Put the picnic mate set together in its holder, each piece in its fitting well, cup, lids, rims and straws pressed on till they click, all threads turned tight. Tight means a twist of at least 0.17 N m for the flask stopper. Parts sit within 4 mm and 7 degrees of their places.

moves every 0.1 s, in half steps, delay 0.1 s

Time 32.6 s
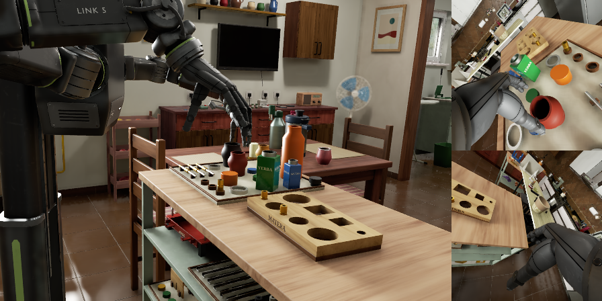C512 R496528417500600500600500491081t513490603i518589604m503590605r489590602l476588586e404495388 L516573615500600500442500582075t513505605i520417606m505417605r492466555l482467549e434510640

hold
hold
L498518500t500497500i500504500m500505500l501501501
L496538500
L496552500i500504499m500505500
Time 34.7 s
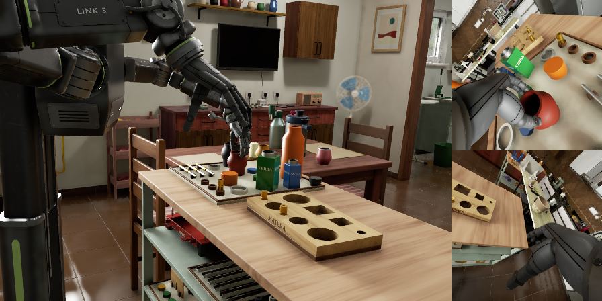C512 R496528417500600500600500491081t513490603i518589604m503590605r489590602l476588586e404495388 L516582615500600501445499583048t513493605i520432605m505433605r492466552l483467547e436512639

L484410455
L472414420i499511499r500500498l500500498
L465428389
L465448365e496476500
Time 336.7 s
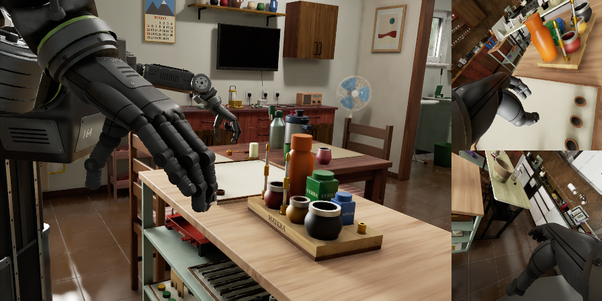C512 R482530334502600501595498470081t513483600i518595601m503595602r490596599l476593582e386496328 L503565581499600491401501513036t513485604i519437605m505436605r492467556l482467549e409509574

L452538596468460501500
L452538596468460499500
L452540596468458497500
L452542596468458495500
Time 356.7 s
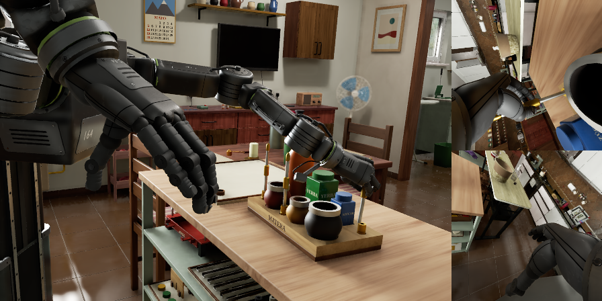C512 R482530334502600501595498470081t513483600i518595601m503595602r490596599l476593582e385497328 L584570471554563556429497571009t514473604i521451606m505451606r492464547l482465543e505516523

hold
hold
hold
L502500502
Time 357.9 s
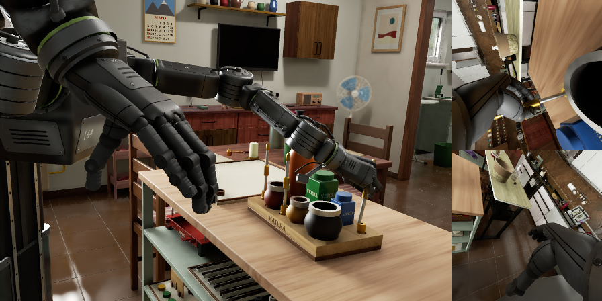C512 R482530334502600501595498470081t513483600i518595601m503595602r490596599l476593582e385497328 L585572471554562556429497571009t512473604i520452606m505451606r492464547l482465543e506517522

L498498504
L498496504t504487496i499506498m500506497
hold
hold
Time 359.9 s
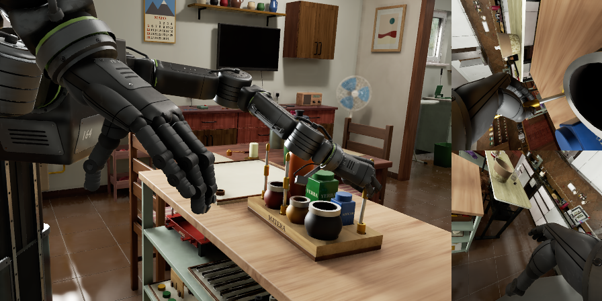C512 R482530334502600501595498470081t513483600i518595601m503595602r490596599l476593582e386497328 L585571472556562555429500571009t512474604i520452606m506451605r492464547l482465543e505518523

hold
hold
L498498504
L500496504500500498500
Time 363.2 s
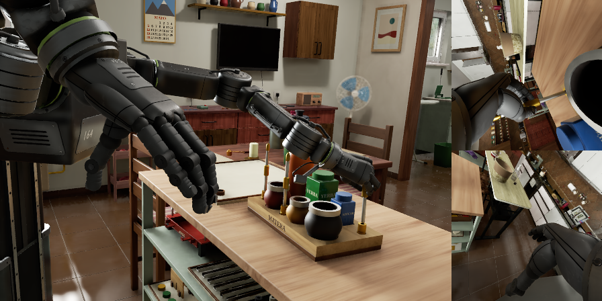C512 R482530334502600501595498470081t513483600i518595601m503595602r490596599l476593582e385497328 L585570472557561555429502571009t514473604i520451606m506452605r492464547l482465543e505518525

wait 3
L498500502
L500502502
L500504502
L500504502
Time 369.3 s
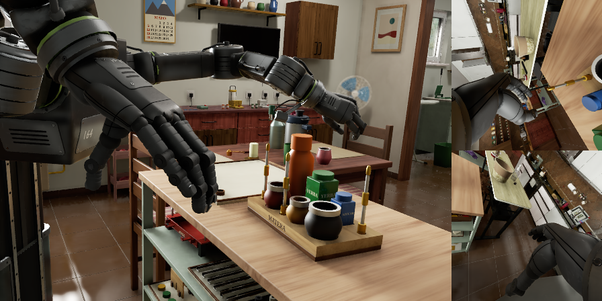C512 R482530334502600501595498470081t513483600i518595601m503595602r490596599l476593582e385497328 L570537475554563555430498571024t512479604i520442605m505443605r492467555l482466550e500500536

hold
hold
hold
hold
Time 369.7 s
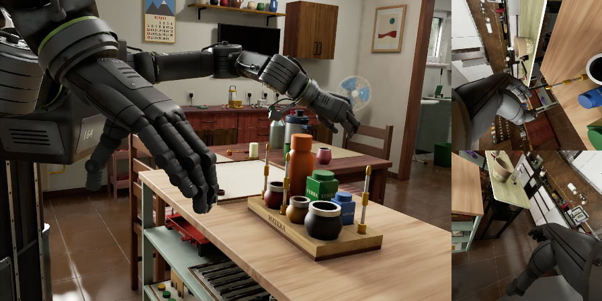C512 R483530334502600501595499470081t513483600i518595601m503595602r490596599l476593582e385497328 L568537475554563555429498571024t512479604i520442605m505443605r492467555l482467550e500500536

hold
hold
hold
hold
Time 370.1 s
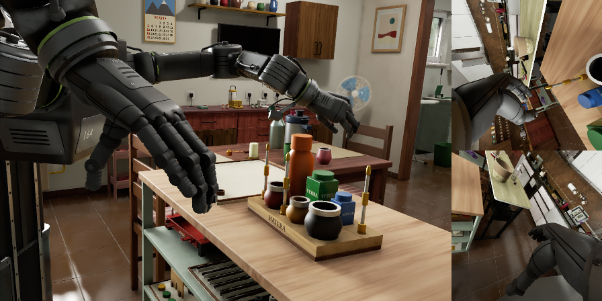C512 R482530334502600501595498470081t513483600i518595601m503595602r490596599l476593582e385497328 L568537475554563555429498571024t512479604i520442605m505443605r492467555l482467550e500500536

hold
hold
hold
hold
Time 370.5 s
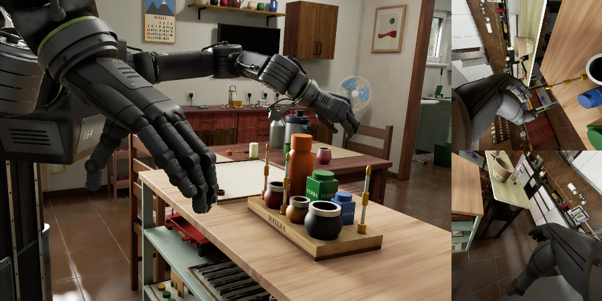C512 R482530334502600501595498470081t513483600i518595601m503595602r490596599l476593582e385497328 L568537475554563555429498571024t512479604i520442605m505443605r492467555l482467550e500500536

done
